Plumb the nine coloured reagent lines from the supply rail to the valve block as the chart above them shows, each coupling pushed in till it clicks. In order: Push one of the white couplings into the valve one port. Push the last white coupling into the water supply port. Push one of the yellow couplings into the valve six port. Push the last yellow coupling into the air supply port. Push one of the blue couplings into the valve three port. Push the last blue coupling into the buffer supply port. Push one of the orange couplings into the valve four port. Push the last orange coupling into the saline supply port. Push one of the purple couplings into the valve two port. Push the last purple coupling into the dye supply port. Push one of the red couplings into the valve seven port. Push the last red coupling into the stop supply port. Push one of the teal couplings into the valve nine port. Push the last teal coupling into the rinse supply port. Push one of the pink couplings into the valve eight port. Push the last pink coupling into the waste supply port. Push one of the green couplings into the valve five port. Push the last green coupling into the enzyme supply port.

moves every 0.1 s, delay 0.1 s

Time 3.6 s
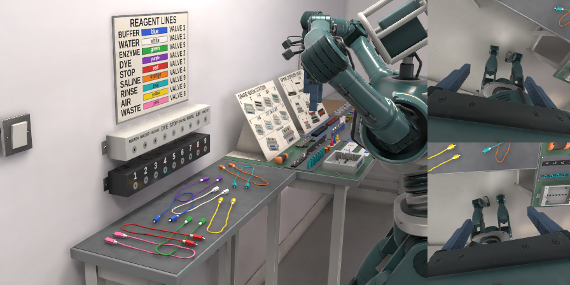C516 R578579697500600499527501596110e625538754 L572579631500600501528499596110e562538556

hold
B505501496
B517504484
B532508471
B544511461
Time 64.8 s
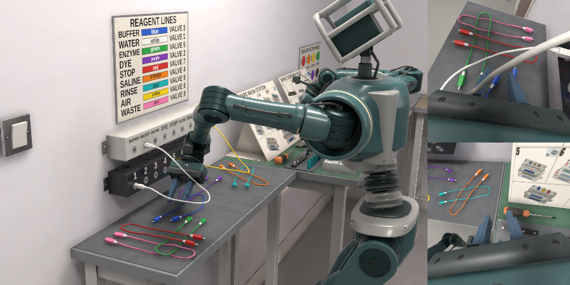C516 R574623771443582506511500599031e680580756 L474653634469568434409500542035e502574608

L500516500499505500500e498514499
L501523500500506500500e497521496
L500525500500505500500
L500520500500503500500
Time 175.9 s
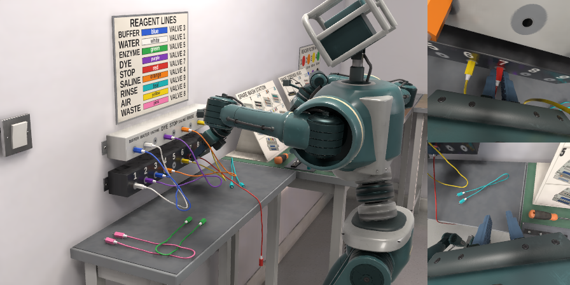C516 R563623748443582507511500599030e668589734 L486641709440575529543500590012e506582620

hold
hold
hold
hold
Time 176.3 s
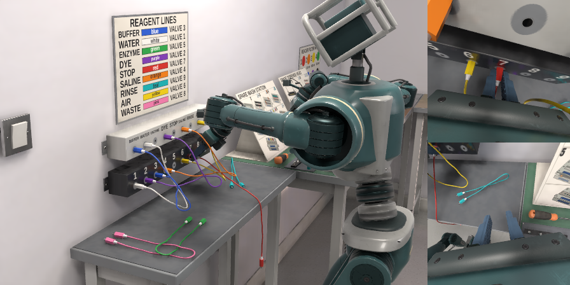C516 R563623748443582507511500599030e668589734 L486641709440575529543500590012e506582620

hold
hold
hold
hold
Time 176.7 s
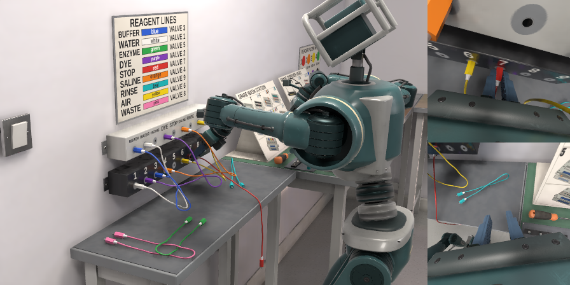C516 R563623748443582507511500599030e668589734 L486641709440575529543500590012e506582620

hold
hold
hold
R500500500500500500506 L502499499500500500518
hold
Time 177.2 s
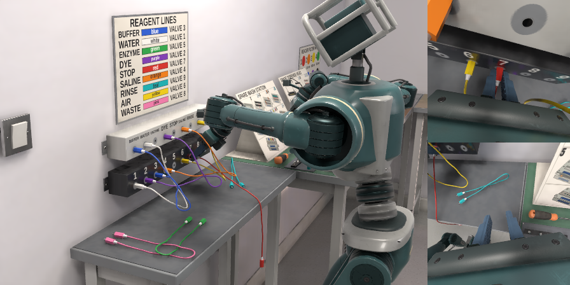C516 R563623748443582507511500599030e668589734 L486641709440575529543500590012e506582620

hold
hold
R500500500
R501501498499502499500 L501499500
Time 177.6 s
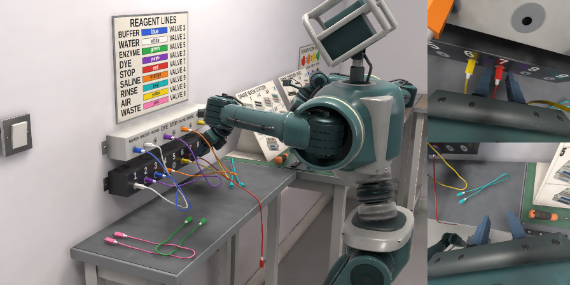C516 R563623748443582507511500599036e668589734 L486640709440575529543500590030e506582620

R501502496498504497500 L503496499
R502504493496508494500 L507491497
R503506489494513491500 L511486495
R504509485493516489500 L516481492e498485495
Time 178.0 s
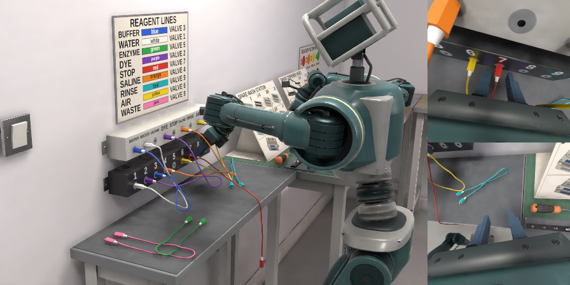C516 R564625745450586508521503598036e666589735 L488637708440575529543500590030e506581619

R505511482492519487500 L521475490e499480495
R506510481491521486500 L526471488e499479494
R506510480490521486500 L530470485e500478494
R506511480490521485500 L529474480
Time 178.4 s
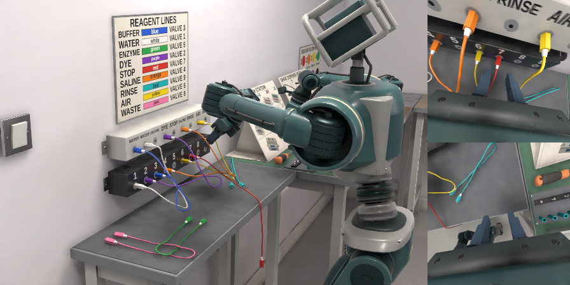C516 R566629737471595508550508586036e658586741 L499626703440575529543499590030e505573617

R505510480490521485500 L525479475499500499500
R505509479489521486500 L516486468499501499500
R505510478489521487500 L507492461499503499500
R505510477488521488500 L497498455499504498500e481493459
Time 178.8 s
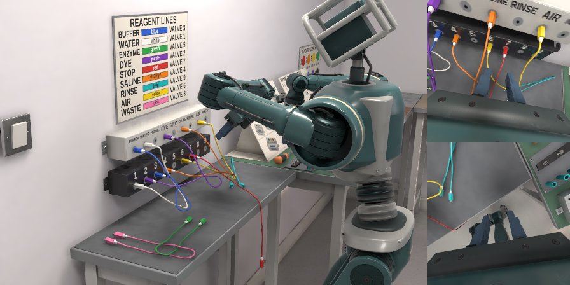C516 R568633728494600498576506565036e646584747 L508617690441575530545500589030e503566611

R503510477487521490500 L489502450499504498500e480496450
R502511477485521493500 L486504448499503499500e481500445
R501512476484521497500 L486504449499504498500e486502444
R501512476483521499500 L486504449498504498500e490503440
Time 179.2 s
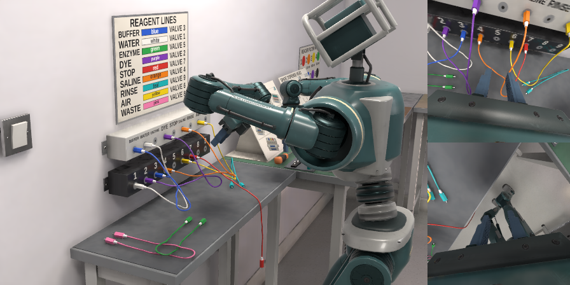C516 R570638718503597477593505535036e641585749 L503618668444576533550499586030e494564590

R501511476483521499500 L486504448498504497500e495505436
R500511477483521499500 L486504448497504495500e501507435
R499511477482521500500 L485504448495504494500e507508435
R499510477482521500500 L485503449495504493500e514509436
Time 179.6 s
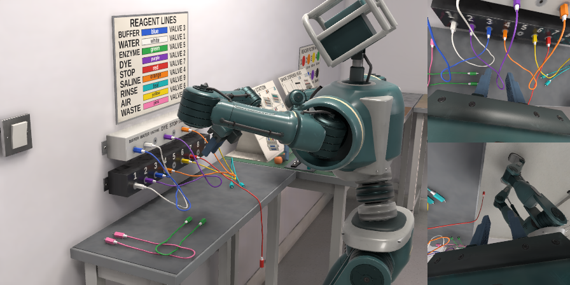C516 R570644707494588453600508502036e646586747 L497619645451581534556500583030e492566562

R499510478483520500500 L486503450496505491500
R498513479484519500500 L486503450497506491500
R498517478485518500500 L486503450499506493500
R497525478487516501500 L486503450501506495500
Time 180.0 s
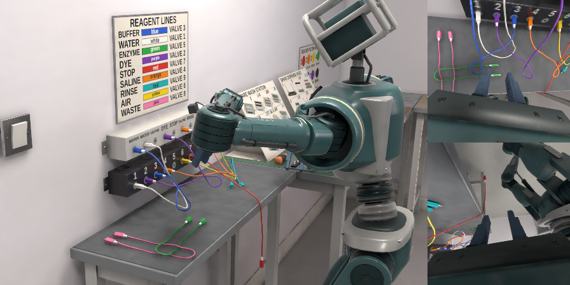C516 R569649697477573436595504469036e652586744 L490620623464588533563496578030e501572533

R495532478490513502500 L486503450502506498500
R493537477492511503500 L485503450503506501500
R492541477492511504500 L485503450503505503500
R494535483494509504500 L488502461502502504500
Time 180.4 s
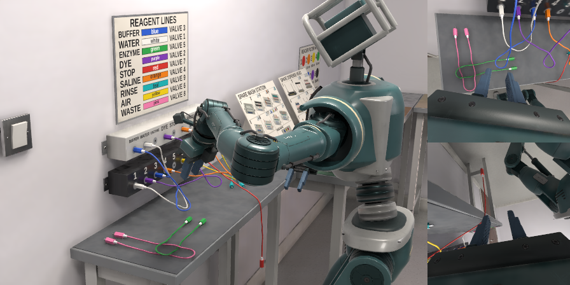C516 R567664687461562431587500451036e648588746 L484622600470587539569492571030e521582509

R497523491497506503500 L493501476501501503500
R498515494498505503500 L495501484500501503500
R498513494498504502500 L495501486
R498513494498504502500 L496501486500500502500
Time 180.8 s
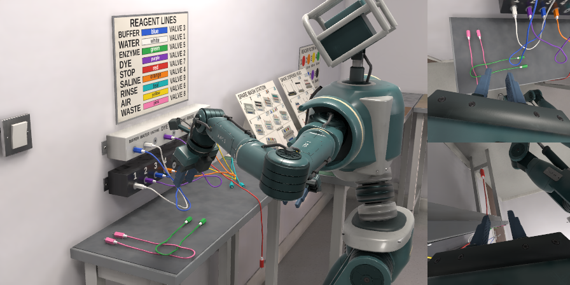C516 R565674682452556432582501442036e641594748 L481622589467585541571494570030e535586501

R497513494498504502500 L496501486500500502500
R498513494498504502500 L496501486500500502500e514509496
R497512494498504502500 L496501487500500502500e512508496
R497513495498504502500 L496501488
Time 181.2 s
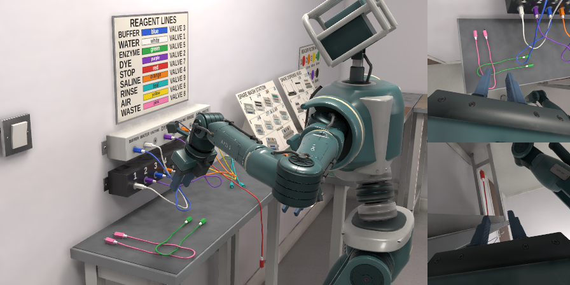C516 R564680679446552434578501437036e639600748 L479623583464583542572496570030e541589499

R497514496498504502500 L497501489500500501500
R497514496498504502500 L497500489
R497513495497504502500 L497501489500500501500
R497513495497505502500 L497501489500500502500
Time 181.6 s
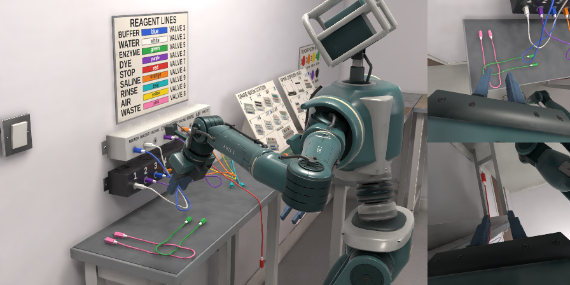C516 R562686677441548435574501433036e643609744 L478623578463583542572497570030e546590498

R497515496498505503500 L497500489
R494526495497506503500e512535476 L497500488499500501500
R489540495496507504500e512548464 L496501487499500502500
R486545496497506504500e507550459 L497501491
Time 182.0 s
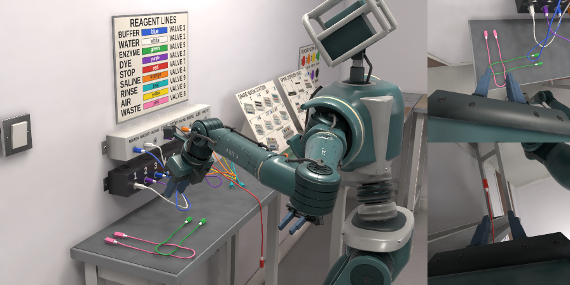C516 R560696675433542438568500426036e648622736 L476623572461582541572499569030e549592497

R485543499498505502500e499543461
R485536500499503501500e493533468
R488528500e491524475
R491518500500501500500e492516484
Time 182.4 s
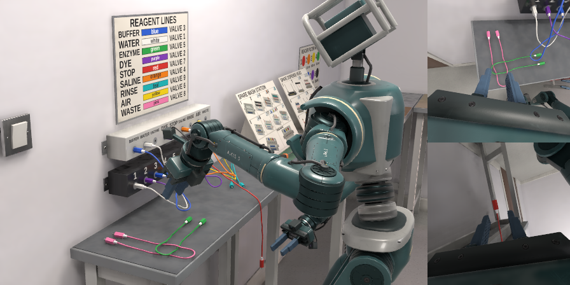C516 R553715674428537441563500422036e647643717 L476623571460582541572500569030e551592496

R494511500e494510491
R496506500e497505495
hold
hold
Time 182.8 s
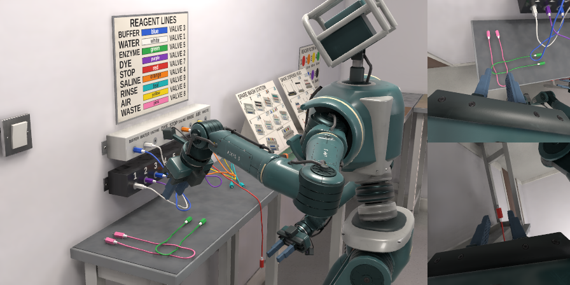C516 R551718674428537442563500422036e645646714 L476623571460582541572500569030e551592496

R497500498
R492501494e496505496
R486502491e492508492
R483502488e489509493
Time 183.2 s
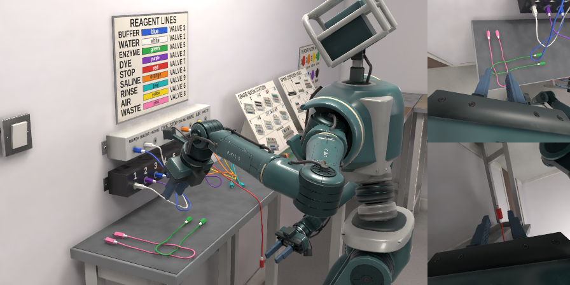C516 R549719672428537442563500422036e644647713 L476623571460582541572500569030e551592496

R483501488e487507495
R485501488e488506497
R488500491e491504498
R493500494e494503498
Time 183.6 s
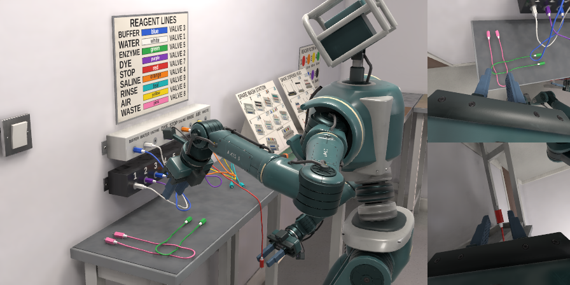C516 R542719667428537442563500422036e639650711 L476623571460582541572500569030e551592496

R497500497e497501499
Re499500500
hold
hold
R500500501500500500464
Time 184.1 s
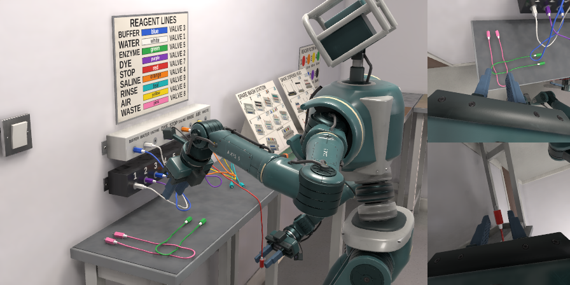C516 R540719666428537442563500422036e637651710 L476623571460582541572500569030e551592496

hold
hold
hold
hold
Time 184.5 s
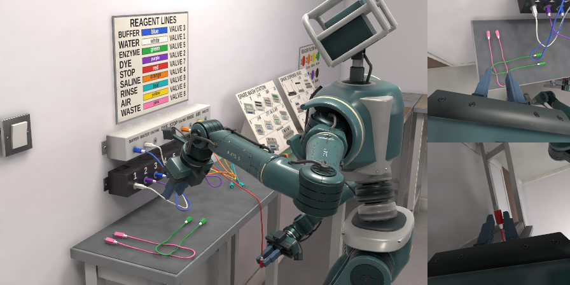C516 R540719666428537442563500422015e637651710 L476623571460582541572500569030e551592496

hold
hold
hold
R502496500
R504492500
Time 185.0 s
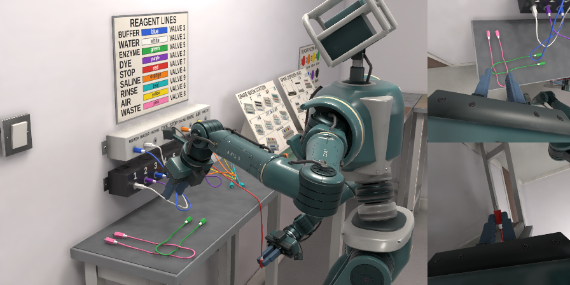C516 R541719666428537442563500422013e638651711 L476623571460582541572500569030e551592496

R508486501500499499500
R513479502
R517472504501498500500
R521466506502497499500
